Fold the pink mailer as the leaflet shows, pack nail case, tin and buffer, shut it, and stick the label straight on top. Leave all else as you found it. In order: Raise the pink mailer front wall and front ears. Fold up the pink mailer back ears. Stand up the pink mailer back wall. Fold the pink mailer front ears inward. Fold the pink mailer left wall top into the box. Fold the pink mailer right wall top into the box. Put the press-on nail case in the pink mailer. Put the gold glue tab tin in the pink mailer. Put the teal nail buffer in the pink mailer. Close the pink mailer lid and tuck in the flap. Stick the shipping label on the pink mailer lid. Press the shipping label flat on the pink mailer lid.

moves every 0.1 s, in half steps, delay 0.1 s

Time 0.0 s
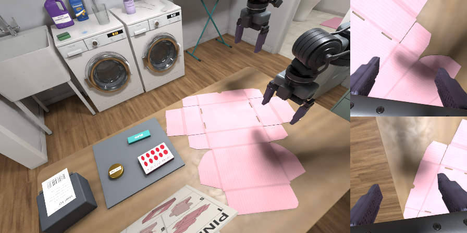C550 R567591416500600500552500415094e639551469 L577610341500600500552500415094e666550355

hold
B500499502
B500495507
B501489514
B502483520
B502478527
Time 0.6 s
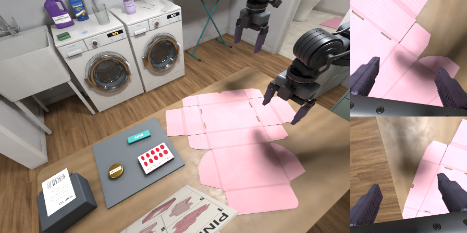C550 R566591416500600500554500416094e636551471 L577610341500600500554500416094e666550357

B503473534
B504468540
B504464545
B505460551
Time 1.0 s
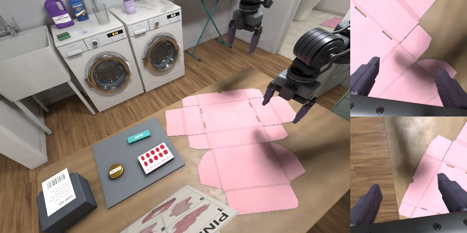C550 R559591415500600500562500422094e623551477 L578610342500600500562500422094e665550367

B506456557
B506452561
B507449565
B508446569
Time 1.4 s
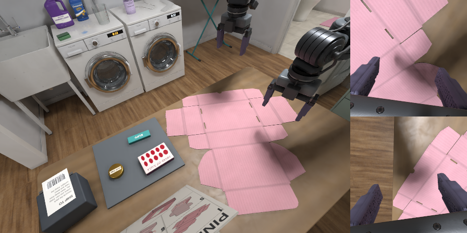C550 R548591411500600500575500434094e601551484 L579610343500600500575500434094e661550382

B508443573
B509440576
B509439578
B509438580
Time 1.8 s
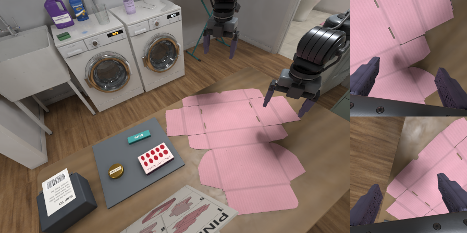C550 R535591404500600500588500452094e570551486 L581610345500600500588500452094e651550401

B510436581
B510436581
B510436581
B510436581
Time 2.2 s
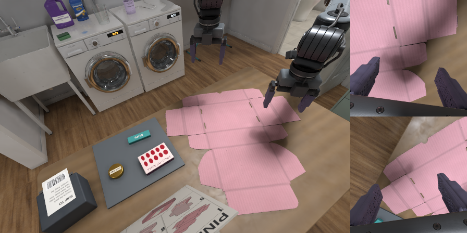C550 R522591393500600500597500476094e536551481 L581610347500600500597500476094e636550419

B510437581
B509439579
B509440577
B509442574
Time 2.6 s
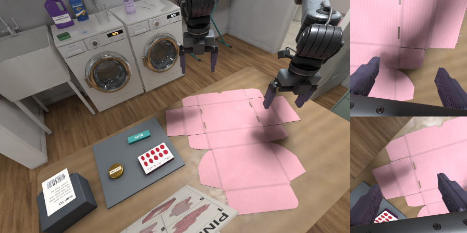C550 R513591379500600500600500501094e504551468 L582610349500600500600500501094e616550433

B508444571
B507448567
B506451562
B506454558
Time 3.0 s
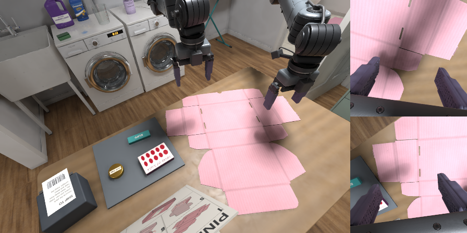C550 R508591366500600500598500521094e479551449 L582610350500600500598500521094e597550440

B505458553
B505463548
B504467542
B503471536
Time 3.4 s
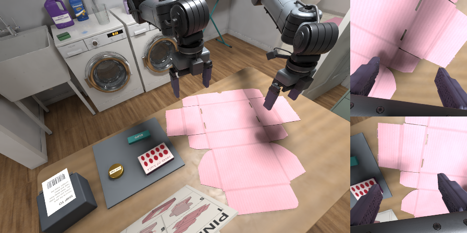C550 R506591354500600500592500539094e464551432 L582610352500600500592500539094e581550443

B502477530
B502482524
B501487517
B501492510
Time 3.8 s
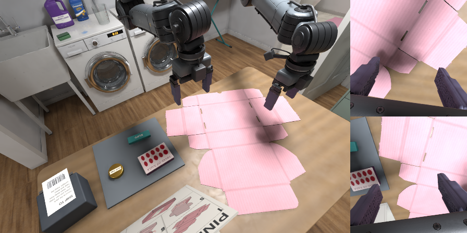C550 R507591347500600500588500548094e457551421 L582610353500600500588500548094e572550443

hold
hold
hold
hold
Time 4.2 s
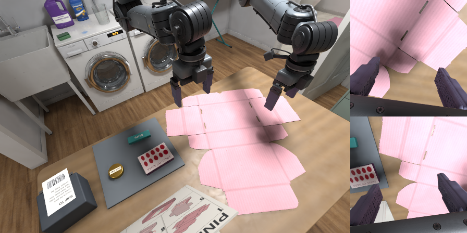C550 R507591346500600500587500550094e456551419 L582610353500600500587500550094e571550443

hold
R489530532500510500460 L511516534500510500460
R476560565500522500460 L519532567500522500460
R469572583500526500460 L521540585500526500460
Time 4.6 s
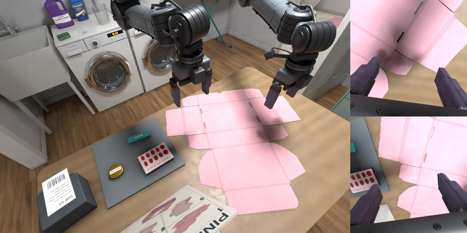C550 R505596350500600500589500545094e453551421 L583612358500600500590500545094e571550446

R471568575500524500460 L523534577500524500500
R473568571500524500460 L523534575500524500500
R473568575500524500460 L523536577500524500460
R471568575500524500460 L523536579500524500460
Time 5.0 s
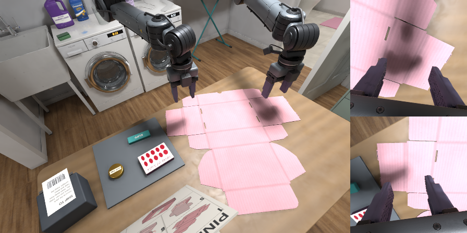C550 R499612368500600500596500526053e437545430 L588620376500600500596500526064e570553461

R473568573500524500460 L523534577500524500460
R473568575500520498469 L523536577500520500460
R475562569500514498500 L521534571500514500472
R484538543 L512520545
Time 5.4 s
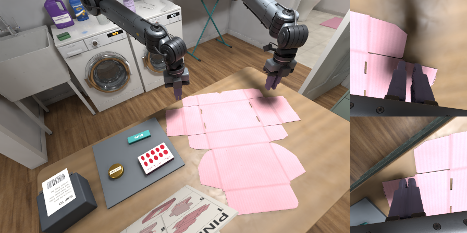C550 R493625382500600500599500511002e424539432 L593627391500600499599500511014e568552475

L506504512
hold
hold
hold
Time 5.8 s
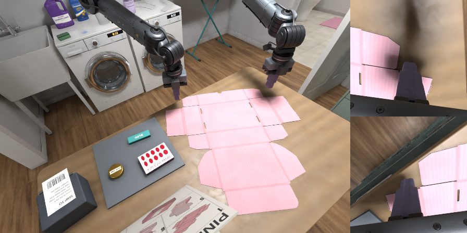C550 R491630388500600500600500509000e422538433 L595630397500600500600500509000e568552479

hold
R500532500 L500532500
R500560502 L500560502
R502548502 L502550504
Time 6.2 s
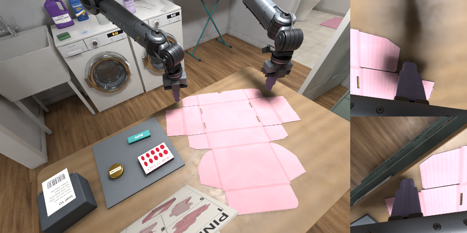C550 R491635388500600500600500509000e423539433 L594635397500600500600500509000e569552479

R500524500 L500526502
R498512500 L500512500
R500508500 L500506500
L500508500
hold
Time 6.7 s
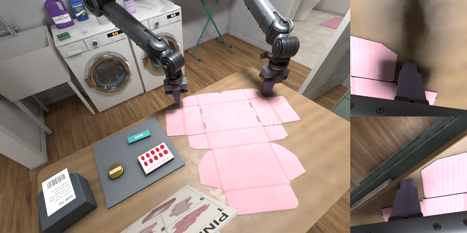C550 R491640388500600500600500509000e426540433 L595640397500600500600500509000e572552478

L500508500500500500500
hold
R502508500 L498508500
R510504500 L490504500
R518502503 L482502497
R524502503 L478500497
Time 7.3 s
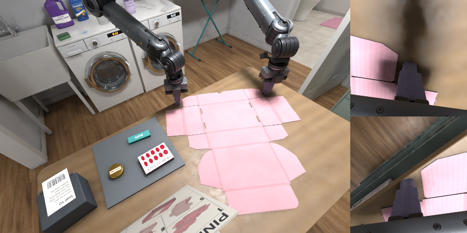C550 R492640388500600500600500509000e426540432 L594640397500600500600500509000e572552478

R518502503 L482500499
R510498500 L492496500
R506494500 L496494502
R500494500500496500500 L491496516500496500500
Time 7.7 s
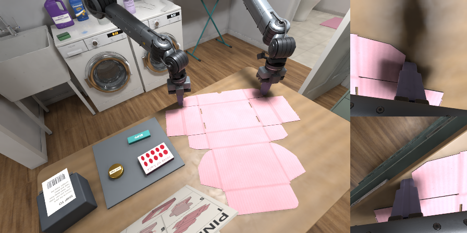C550 R495640388500600500600500509000e427542431 L591639397500600500600500509000e572552478

R496496500500490500500 L485498535500490500500
R492498500500482498500 L476500557500482502500
R492500500500478498500 L471500571500478502500
R492500500500476498500 L467502577500478500500
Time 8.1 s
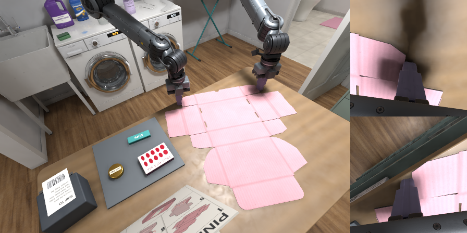C550 R493639388499600500598501518000e426541430 L588639406500600500598500519000e569551485

R494498498500476498500 L465500577500476500500
R496498498500476498500 L463500575500476502500
R498498496500476498500 L463500573500476502500
R500498496500476498500 L461500571500476502500
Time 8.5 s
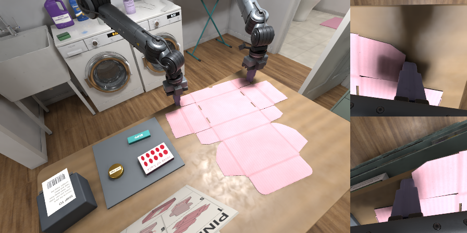C550 R491639388500600500593500536000e423540428 L581639422500600500593500536000e564545500

R502498498500476500500 L461500567500478502500
R502498498500480500500 L466500553500482500500
R504498500500486498500 L477500535500486500500
R504498500 L485500517
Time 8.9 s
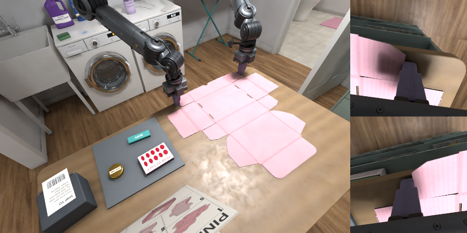C550 R491639387499600500586501550000e421540424 L574639435501600500586500550000e559539512

hold
hold
hold
R496496498 L506496504
R488492498 L512490504
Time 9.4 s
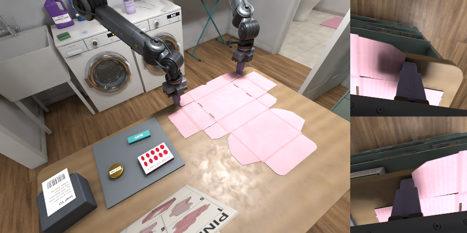C550 R491639387500600500586500552000e421540424 L573639437501600500585500552000e558538513

R485480513494500496500 L505468484504500502500
R489470534488498494500 L492448458506498504540
R500474544486500491500 L483462429506498504540
R516486551486500489500 L481488413506500504540
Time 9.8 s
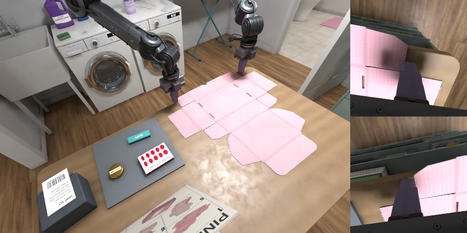C550 R488635390503600496585500552000e414536423 L573632433499600502585500552000e557538512

R530498547484500491500 L482498407506500504540
R534506547484500491500 L480498407508500504540
R536508547486500491500 L480498407508500504540
R536508545486500491500 L480500405506500504540
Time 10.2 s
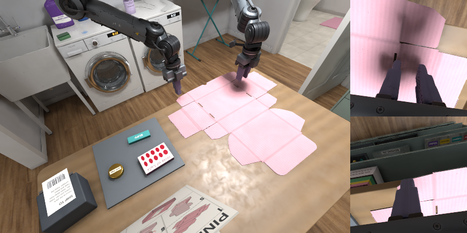C550 R494634401510598484585500552000e412536418 L569631413496600507585500552035e561547495

R536508545484500491500 L480500407506500504535
R536508545484500491500 L479502409506500504500
R538508545486500491500 L481524421506500504500
R538510543486500491500e541514530 L484544437506500504500
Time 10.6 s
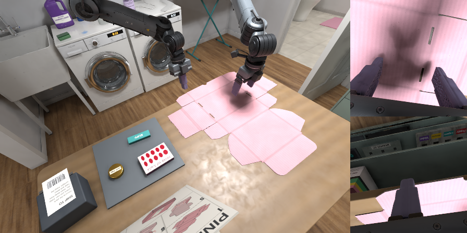C550 R502635411516595473585500552000e420540423 L564631392492599512585500553084e561552473

R538514541486500491500e545514528 L491542468
R541522536486500491500e549514528 L498528490
R543530530486500491500 L502520502
R539532518486500491500 L502518502
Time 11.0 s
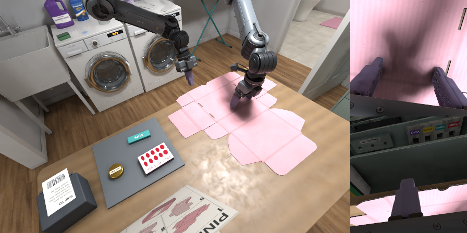C550 R511639420523590463585500552000e430543430 L562638384491598515585500552084e561552460

R524522507
R506506502498500498500 L502518502
hold
hold
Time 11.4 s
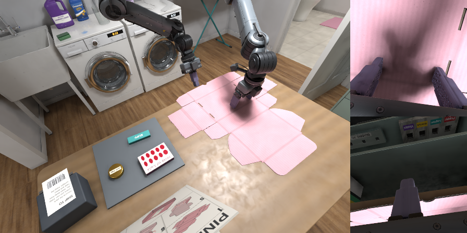C550 R517644423526587457585500552000e438545433 L562639384491598515585500552084e561552460

hold
hold
hold
R498500498
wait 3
R509514484
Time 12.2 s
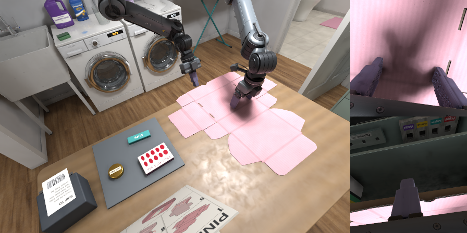C550 R516644423526587457585500552000e437545433 L562639384491598515585500552084e561552460

R517528471
R517518473
R509498484
R502480492
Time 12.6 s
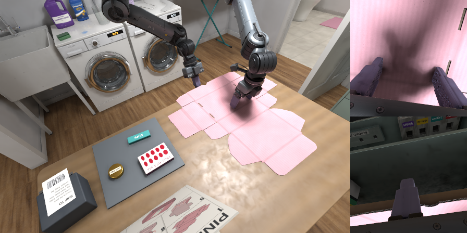C550 R519647418526587457585500552000e440546431 L562639384491598515585500552084e561552460

R500468494
R504458492
R509452484
R517448473e488500488
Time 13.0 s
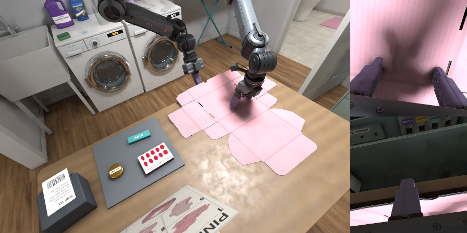C550 R520640417526587458585500552000e437545431 L562638383491598515585500553084e561552460

R526446461e497504482
R532456451
R534468445
R534482447
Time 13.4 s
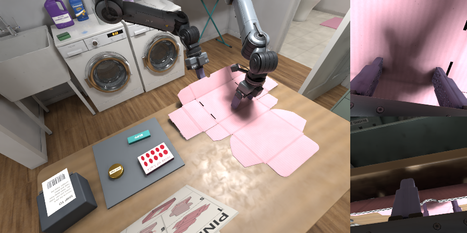C550 R524630409526587458585500553000e435545428 L563638382491599514584500554084e561552459

R530494451
R532506449
R528514453
R526518457
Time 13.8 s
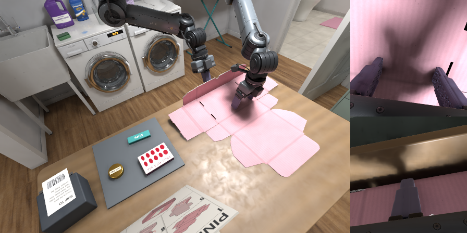C550 R530630401526587458585500553000e439547425 L563638382491599513584500554084e561552459

R519522469
R509518484 L495518514
hold
hold
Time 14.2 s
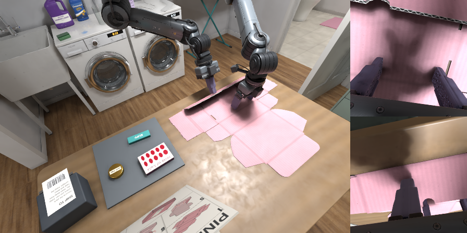C550 R533632395526587457585500552000e443549422 L563639382491599513584500554084e561552459

R471474517e470494499 L498518508
R443452534 L500518502
R417472529500498500500 L500518500
R405502514498498500500
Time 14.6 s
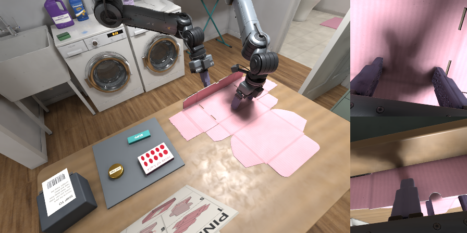C550 R525626400527587458585499553000e436547423 L563639382491599514584500554084e561552459

R400524494
R411536475
R426550453498498500500e452480452
R446554444500498498500e470488449
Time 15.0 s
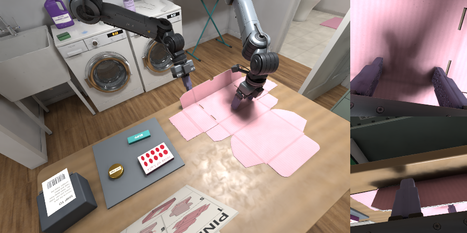C550 R507631398527586457585500553000e419541419 L563639382491598515584500554084e561552458

R472528437502500492500e474488453
R496496438507500484500e466482451
R514482439521498467500e453468430
R528480451538496453500e451460416
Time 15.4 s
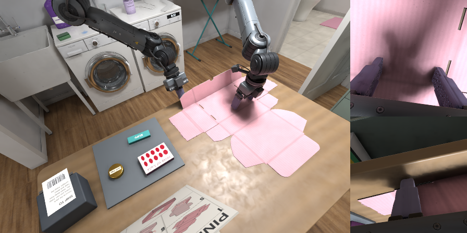C550 R501637384536585461584489554000e412537408 L563639382490598515584500554084e561552458

R539478461546494460500
R555478474547492470500
R558482490541488484500
R556490504534484499500
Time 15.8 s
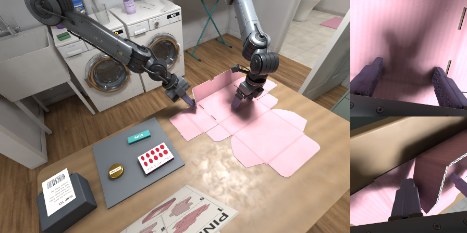C550 R510633377559580491573451547000e407532391 L563639382491598515584500554084e561552458

R551494516523484515500
R545496522513484527500
R539502533505488538500
R532506541494490548500
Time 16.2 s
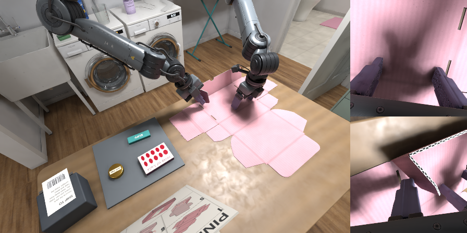C550 R519632380550586509574452547000e416537383 L563639382491598515584500554084e561552458

R522510549484494553500e592546509
R512510546480496553500e589542519
R505504532487498534500
hold
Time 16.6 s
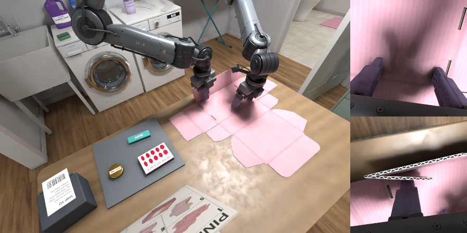C550 R524634390511599501584490554000e434546385 L563639382491598515584500554084e561552458

hold
hold
hold
hold
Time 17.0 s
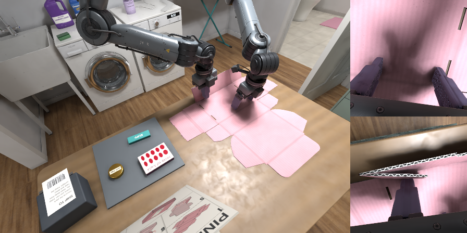C550 R524634391509600500584492554000e437547386 L563639382491598515584500554084e561552458

hold
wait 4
R500502502
hold
hold
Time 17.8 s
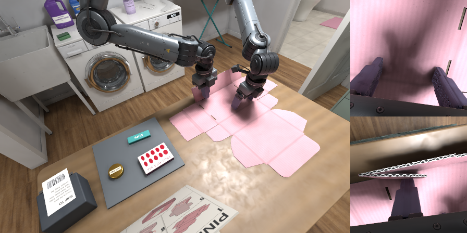C550 R524634391509600500584492554000e437547386 L563639382491598515584500554084e561552458

hold
R514492454500500504500
R525484411500500506500
R510484394500500506500
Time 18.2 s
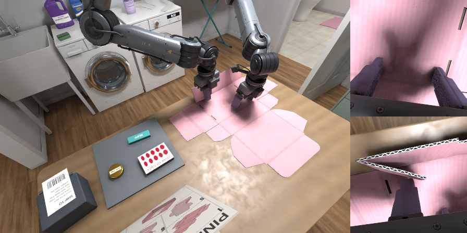C550 R527633384508600500584494554000e439548387 L563639382491598515584500554084e561552458

R484492397500500508500
R470494395500500508500e521498477
R466494397500500506500
R470500395500500506500
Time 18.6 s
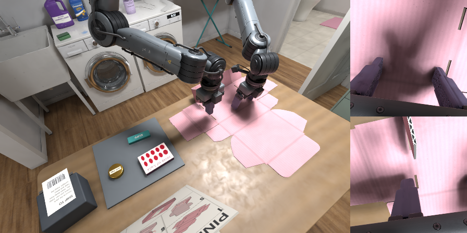C550 R524631364503600500584498554000e446549385 L563639382491598515584500554084e561552458

R478508397
R486528407500500502500
R487546427
R494540460
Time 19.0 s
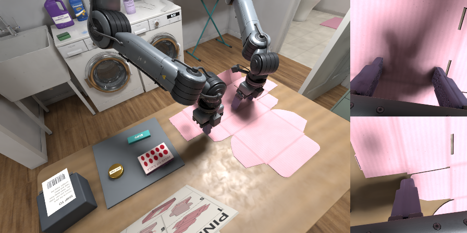C550 R519635340500600500584500554000e450547375 L563639382491598515584500554084e561552458

R496524488
R498512500
R498506500
hold
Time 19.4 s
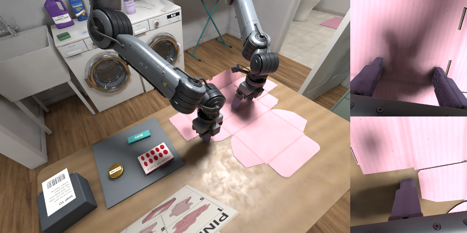C550 R518640337500600500584500554000e452545371 L563639382491598515584500554084e561552458

hold
R504502500
R510500502
R516500507
R512500506
R504494504
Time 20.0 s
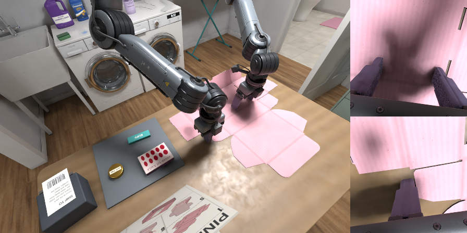C550 R520640338500600500584500554000e453546372 L563639382491598515584500554084e561552458

R504486502
R506472504
R508466506
R498488500
